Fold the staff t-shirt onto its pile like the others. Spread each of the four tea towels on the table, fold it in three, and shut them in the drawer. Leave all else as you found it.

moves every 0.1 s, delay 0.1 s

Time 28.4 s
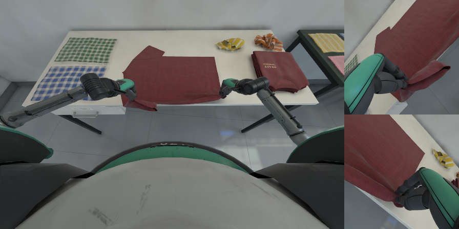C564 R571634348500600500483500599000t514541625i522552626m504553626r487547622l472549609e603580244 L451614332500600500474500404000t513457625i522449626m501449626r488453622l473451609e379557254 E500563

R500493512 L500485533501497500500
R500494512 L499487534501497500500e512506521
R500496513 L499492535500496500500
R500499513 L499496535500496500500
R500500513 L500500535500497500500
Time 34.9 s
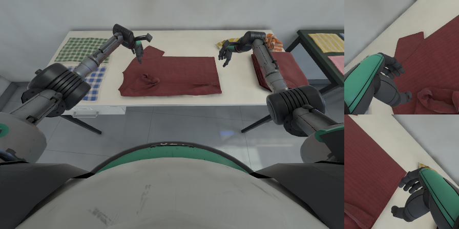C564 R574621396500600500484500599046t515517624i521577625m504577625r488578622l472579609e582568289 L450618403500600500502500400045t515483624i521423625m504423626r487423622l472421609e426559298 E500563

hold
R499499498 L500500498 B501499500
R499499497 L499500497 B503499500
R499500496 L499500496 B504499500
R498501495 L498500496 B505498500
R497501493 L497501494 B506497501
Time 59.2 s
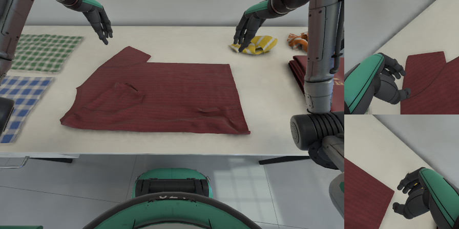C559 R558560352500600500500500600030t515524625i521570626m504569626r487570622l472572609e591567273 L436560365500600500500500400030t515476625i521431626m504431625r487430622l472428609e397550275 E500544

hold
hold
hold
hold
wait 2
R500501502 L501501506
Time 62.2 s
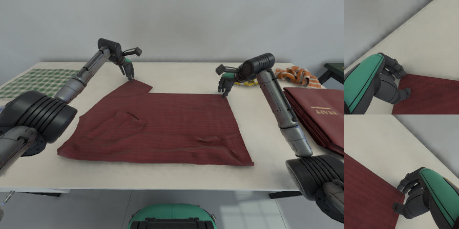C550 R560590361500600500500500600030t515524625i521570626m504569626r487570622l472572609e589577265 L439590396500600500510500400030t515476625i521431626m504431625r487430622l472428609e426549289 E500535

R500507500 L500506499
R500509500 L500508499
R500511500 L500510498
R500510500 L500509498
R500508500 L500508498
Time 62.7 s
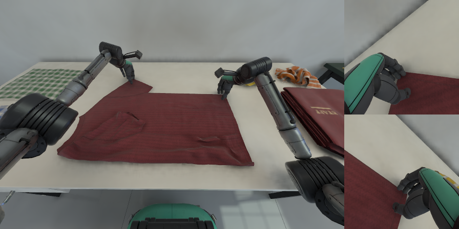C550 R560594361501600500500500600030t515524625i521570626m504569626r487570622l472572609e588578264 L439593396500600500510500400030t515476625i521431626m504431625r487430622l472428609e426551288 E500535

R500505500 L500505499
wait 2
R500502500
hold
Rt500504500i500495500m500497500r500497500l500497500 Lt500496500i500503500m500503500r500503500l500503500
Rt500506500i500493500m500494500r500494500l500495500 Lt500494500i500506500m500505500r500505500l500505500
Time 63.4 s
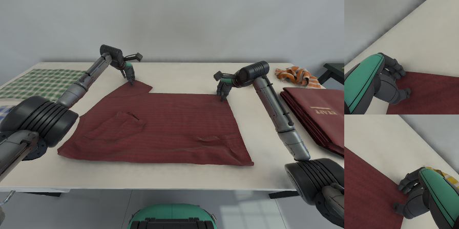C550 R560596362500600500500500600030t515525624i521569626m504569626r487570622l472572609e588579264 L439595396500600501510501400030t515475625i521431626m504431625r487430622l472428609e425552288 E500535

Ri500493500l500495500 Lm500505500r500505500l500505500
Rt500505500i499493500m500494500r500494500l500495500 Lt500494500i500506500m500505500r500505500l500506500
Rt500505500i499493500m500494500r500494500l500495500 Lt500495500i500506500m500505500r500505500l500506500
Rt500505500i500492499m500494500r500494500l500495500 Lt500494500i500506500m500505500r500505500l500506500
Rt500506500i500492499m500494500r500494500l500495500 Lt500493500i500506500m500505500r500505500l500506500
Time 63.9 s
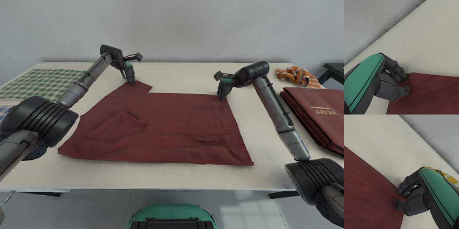C550 R560596361500600500500500600011t515532625i521557626m504559626r487560622l472563609e588579264 L439595396501600501510501400014t515468625i521440626m504439625r487439622l472438609e425552288 E500535

Rt500506500i500493500m500494500r500494500l500495500 Lt500493500i500507500m500505500r500505500l500506500
Rt500507500i500494500m500494500r500494500l500495500 Lt500492499i500507500m500505500r500505500l500506500
Rt501507500i500494499m500494500r500494500l501495500 Lt500492499i500507499m500505500r500505500l501506500
Rt501508499i500495498m500494499r500494499l501495500 Lt500491499i500508499m500505500r500506500l501506500
Rt501507498i500497499m500498499r500495499l500494500 Lm500505499r500506500l501505500
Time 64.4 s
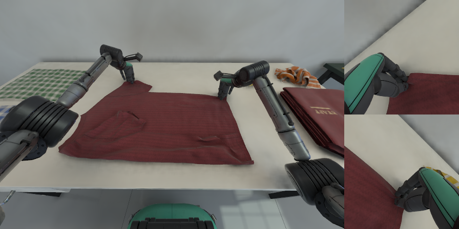C550 R560596361500600501500499600000t515536626i521551626m504551626r487550622l473555609e588579264 L439595396501600500510500400000t514462626i521447626m504447626r487447622l472448610e425552288 E500535

Rt502520493i499490496m501496497l500494500 Lt501497499i500503499m500506500r500506500
Rt504532486i498483493m501493496 Lm500505500
Rt505540480i497478490m501490495 Lt501488496i499507498m500502499
Rt505539480 Lt503473490i498513495m500504497
Lt505461482i497520491m501507495
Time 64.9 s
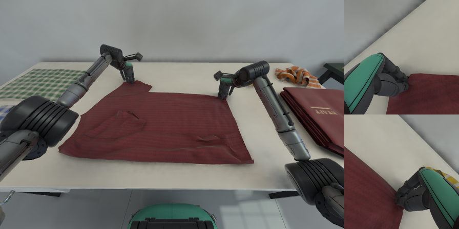C550 R560596361500600501500499600000t514538625i521550625m505550625r487547621l472549609e588579264 L439595396500600500510500400000t514462626i521449626m504450626r487453622l473451610e425552288 E500535

Lt506459480i498522490m501508495
hold
hold
R500500500 L499501500
R500498500 L499496500
R500494500 L499487499500501501500
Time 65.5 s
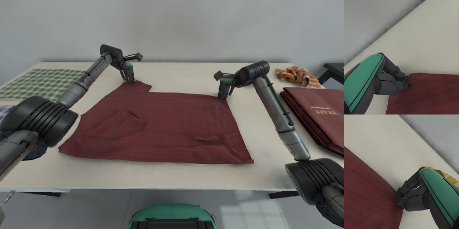C550 R560596361500600500500500600000t515538625i521550625m505550625r487547621l472549609e588579263 L439594395500600500510500400000t513459625i521448626m504448626r487453622l473451610e425552288 E500535

R500489499 L500477497
R500485497 L500470494500502500500
R500484496 L500468492
R500485496 L500468490500502500500e486492498
R500486495 L500468487500502500500
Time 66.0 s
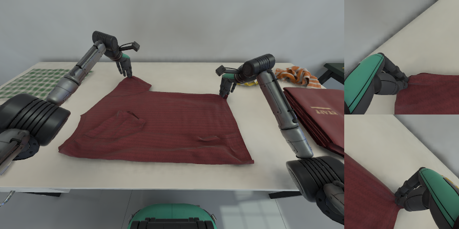C550 R560590360500600500500500600000t515538625i521550625m505550625r487547621l472549609e589578264 L439582393500600500507500400000t513459625i521448626m504448626r487453622l473451610e422550287 E500535

R500487494 L500469484
R500487493 L500470481500501500500
R500488492 L500472479500501500500
R500489492 L500474478499502500500
R500491491 L500476476
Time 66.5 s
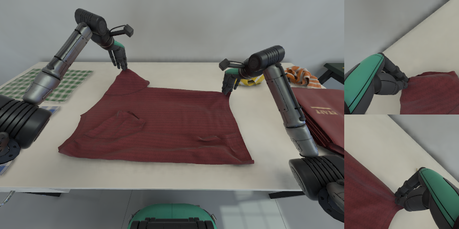C550 R560583357500600500500500600000t515538625i521550625m505550625r487547621l472549609e590576265 L439567384500600501505501400000t513459625i521448626m504448626r487453622l473451610e413548285 E500535

R500491490 L500478473
R500492489 L500480471500501499500
R500492489 L500482470
R500494489 L499485469499502500500
R500495488 L500488468
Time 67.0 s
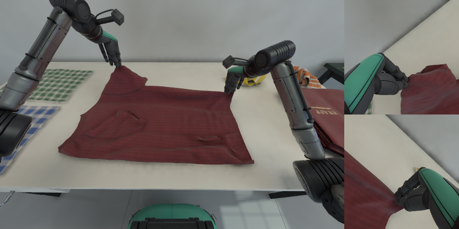C550 R560579352500600501500499600000t515538625i521550625m505550625r487547621l472549609e592576263 L439556370500600501503501400000t513459625i521448626m504448626r487453622l473451610e405549280 E500535

R500496488 L500490468499502500500e482501486
R500496488 L500491468
R500497489 L499494469
R500498490 L499496473499501500500
R500499493 L500498480
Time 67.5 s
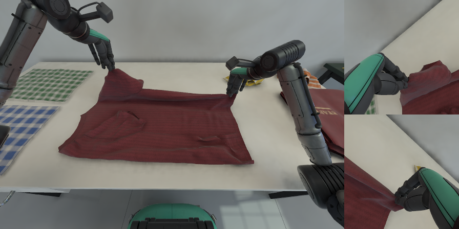C550 R560578346500600501500499600000t515538625i521550625m505550625r487547621l472549609e593577261 L439552354500600501501501400000t513459625i521448626m504448626r487453622l473451610e397550273 E500535

R500499496 L500498488
R500500498 L501499494
L500500498
hold
hold
hold
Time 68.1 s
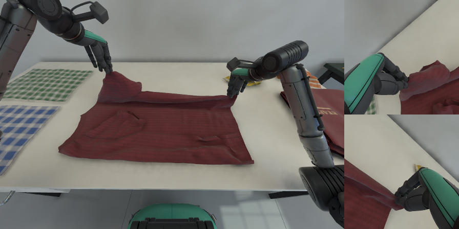C550 R560577345500600500500500600000t515538625i521550625m505550625r487547621l472549609e594577260 L439552349500600500500500400000t513459625i521448626m504448626r487453622l473451610e394551270 E500535

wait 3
R500500500 L500500500
hold
Re501496496 L500501500e499497497
Le499494495
R500500499e501491492 Le499492493
R500502499e500491492 Le499493493
Re499490491 L500501500e499491492
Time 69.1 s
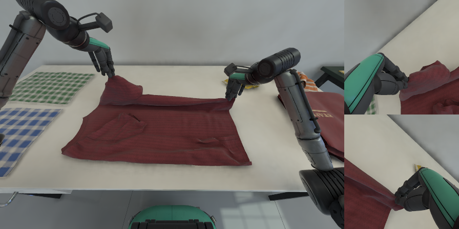C549 R560581346500600500500500600000t515538625i521550626m505550625r487547621l472549609e594579260 L439556351500600500500500400000t513459625i521448626m504448626r487453622l473451610e394553271 E500535

Re499488490 Le499489491
Re499486489 Le499488490
Re498484488 Le500487489
Re498483488 L500501499e500486489
Re497482488 Le500484488
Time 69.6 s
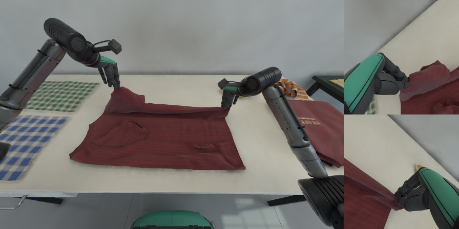C546 R560593351500600500500500600000t515538625i521550626m505550625r487547621l472549609e594582259 L439567356500600500500500400000t513459625i521448626m504448626r487453622l473451610e394557270 E500535

Re497482488 Le500484488
Re497480489 Le500483489
R500501500e497481490 Le501483490
Re496481490 Le501484490
R500500500e496481491 Le502484490
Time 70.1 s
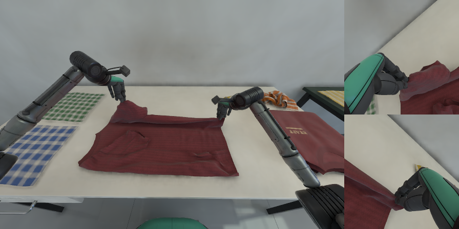C543 R560607357500600500500500600000t515538625i521550626m505550625r487547621l472549609e592586259 L439581362500600500500500400000t513459625i521448626m504448626r487453622l473451610e394562271 E500535

Re496480491 Le502483491
Re496480492 Le502483491
R500500500e496480492 Le502483491
Re496480493 Le502483492
Re496480493 Le502483492
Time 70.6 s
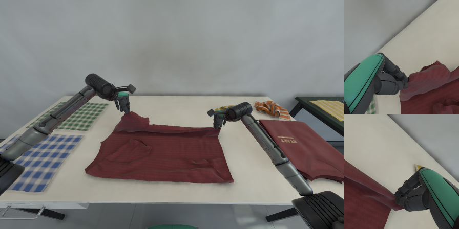C540 R560618362500600500500500600000t515538625i521550626m505550625r487547621l472549609e590590260 L439593366500600500500500400000t513459625i521448626m504448626r487453622l473451610e395566272 E500535

Re495480494 L500499499e503483493
R501499500e495480494 Le503483493
Re495480495 Le503483493
Re495480495 Le503484494
Re495480496 Le504484495
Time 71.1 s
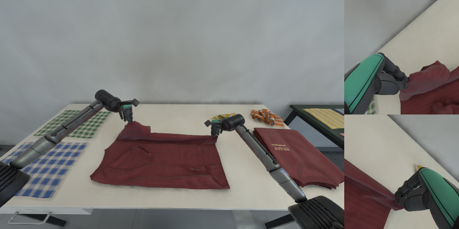C538 R560632366500600500500500600000t515538625i521550626m505550625r487547621l472549609e587591261 L439607370500600500500500400000t513459625i521448626m504448626r487453622l473451610e397570272 E500535

Re495481497 Le503484495
R500499500e495484497 Le503486496
Re496487498 Le502489497
Re497490499 L500499500e502492497
Re498492499 Le501493498
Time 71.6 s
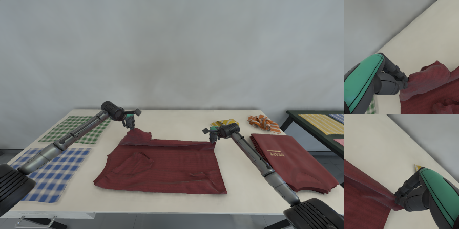C537 R560642368501600500500500600000t515538625i521550626m505550625r487547621l472549609e585593262 L439616373500600500500500400000t513459625i521448626m504448626r487453622l473451610e399573273 E500535

L500498500
Re499495499 Le501496498
R500499500
hold
hold
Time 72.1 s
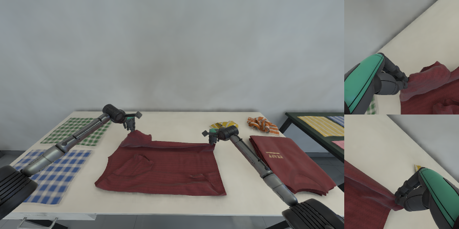C536 R560644368501600500500500600000t515538625i521550626m505550625r487547621l472549609e584593263 L439619373500600500500500400000t513459625i521448626m504448626r487453622l473451610e400574273 E500535

hold
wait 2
E500502
E500517
E500544
E500571
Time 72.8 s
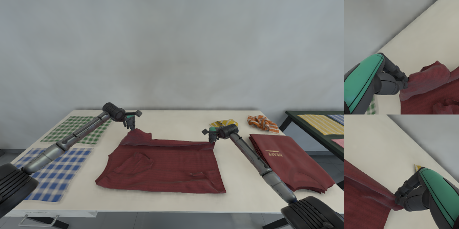C540 R560643369501600500500500600000t515538625i521550626m505550625r487547621l472549609e584592263 L439617374500600500500500400000t513459625i521448626m504448626r487453622l473451610e399572273 E500539

E500583
E500572
hold
hold
hold
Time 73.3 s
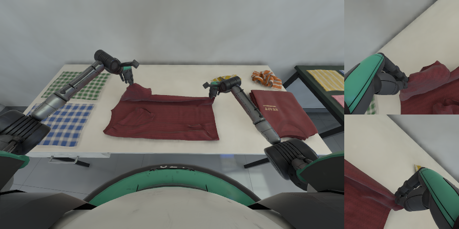C558 R560636374501600500500500600000t515538625i521550626m505550625r487547621l472549609e584585268 L439610378500600500500500400000t513459625i521448626m504448626r487453622l473451610e399566278 E500557

hold
hold
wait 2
R500499498 L500499496
R500499497 L500500491
R501500494 L500501483500501500500
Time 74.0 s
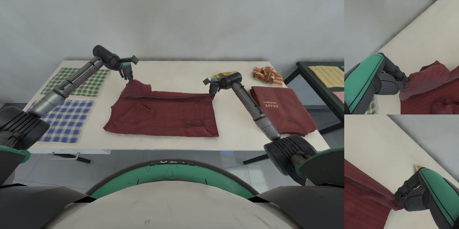C558 R560636373501600500500500600000t515538625i521550626m505550625r487547621l472549609e585585267 L439610377500600500500500400000t513459625i521448626m504448626r487453622l473451610e398566277 E500557

R501500491 L500501476
R500501489 L499503470500501500500
R500501488 L499505466500501499500
R500503488 L500507465500502499500
R500503488 L500508466500502500500
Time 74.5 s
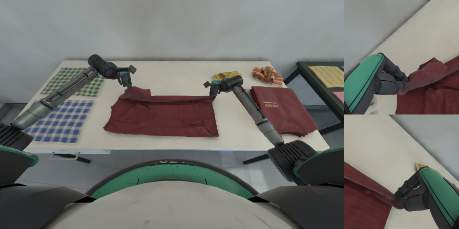C558 R560637368501600500500500600000t515538625i521550626m505550625r487547621l472549609e587587263 L439612362500600500498500400000t513459625i521448626m504448626r487453622l473451610e390566266 E500557

R500505488 L500512467
R500506488 L500516468500501500500
R500508489 L500519469
R500508490 L500520471499502500500
R500510490 L500522473
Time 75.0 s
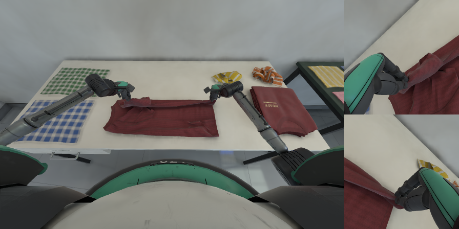C558 R560640363501600500500500600000t515538625i521550626m505550625r487547621l472549609e588588259 L439620347500600501496501400000t513459625i521448626m504448626r487453622l473451610e384564257 E500557

R500510491 L499525475500502500500
R499511492 L500527476e494497487
R500511493 L500529478500501500500
R500513493 L500530482499502500500
R500512494 L499532485
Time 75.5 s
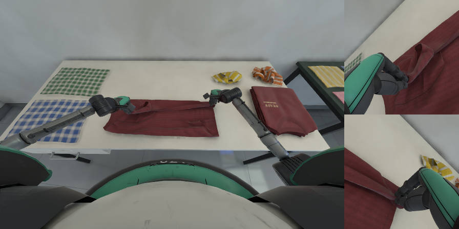C558 R560646358501600500500500600000t515538625i521550626m505550625r487547621l472549609e589589254 L439635334500600500492500400000t513459625i521448626m504448626r487453622l473451610e381564249 E500557

R499511496 L500529489500502500500
R500510497 L500526492
R500507498 L500519495500501500500
R500504499 L500513496500501500500
L500505499
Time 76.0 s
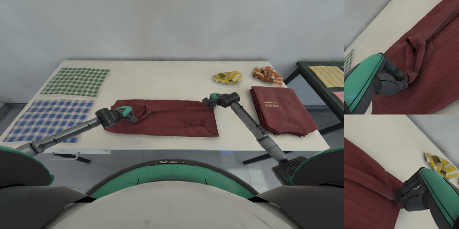C558 R560650357501600500500500600000t515538625i521550626m505550625r487547621l472549609e588590253 L439646331500600500490500401000t513459625i521448626m504448626r487453622l473451610e383567246 E500557

R500501500
hold
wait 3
R500500495t505534483i498482492m500493496r500502501l499502500 L500501495t506467483i498519491m501508495r500498500l499498500
R500500491t502515493i499497498m499505499r499511502l498508501 L500501490t503486493i500504497m500497498r500493500l497490501
R500500488t501491499i500515500m499514500r499521501l499520501 L500501487t502511499i500488500m500485500r499483501l498477501
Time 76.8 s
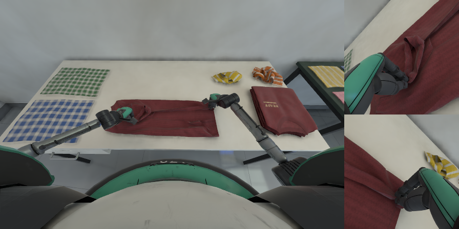C558 R560651355501600500500500600000t514538625i521551626m504551625r487551622l471552609e589590251 L439647329500600500490500401000t514457624i522447626m504446625r487451622l472448610e383567245 E500557

R500500488t501483500i500521500m500517500r500521500l501521500 L499500488t501521500i499482499m500482500r500481500l501481500
R500500487t501479500i500521498m500514500r501515499 L499500488t502525500i498482499l502487499
R500500487t500488500i500512499m500510500l501508499 L499500488t500514500i499489499r501491499l502494498
R500499487t500497500 L499499488t500504500i500496500r500494500
R500499487i500500501 L499498489r500496500
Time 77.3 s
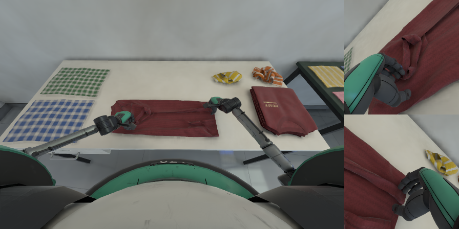C558 R560651349501600500500500600036t515521624i521573625m504571625r488573622l472574609e591590246 L439647323500600500490500401036t515480624i521428625m504428625r487429622l473426609e381565242 E500557

R500499487 L499498490i500501500l500499500
R500499489i500499500 L499497490i500501500
R500497490 L498496491
R500495491 L499495491
R499493491 L498493491
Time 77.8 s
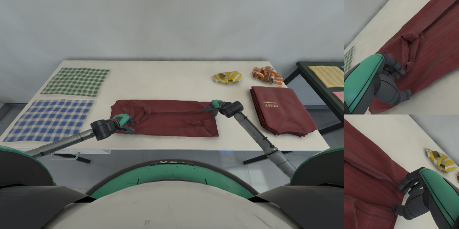C558 R560649344501600501501499600035t515522625i521572625m504572625r488573622l472574609e592590242 L438646318500600500490500401035t515479624i521428625m504428625r487428622l473425609e379562240 E500557

R500490492 L499490492
R500488494 L498488493
R500487495 L498488494
R500487497 L497488496500501500500
R500488498 L497489499500502500500
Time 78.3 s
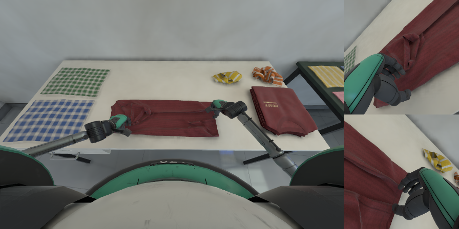C558 R560643340501600501501499600035t515522625i521572625m504572625r488573622l472574609e595588238 L437640314500600500489500401035t515479624i521428625m504428625r487428622l473425609e375555239 E500557

R500488499 L498489500500503500500
R500489500 L497490501500503500500
R500488500 L497490500500503500500
R500488500 L496490500500504500500
R501488500 L496490500500504500500
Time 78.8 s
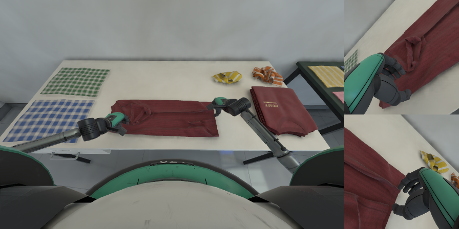C558 R560638340501600500501500600035t515522625i521572625m504572625r488573622l472575609e597587239 L436635314500600501484501401035t515479624i521428625m504428625r487428622l473425609e373549239 E500557

R501488500 L495490501500504500500
R500488501 L495490501500504500500
R500487501 L495489501500503500500
R501487501 L495490502500503500500
R501487501 L495490503500504500500
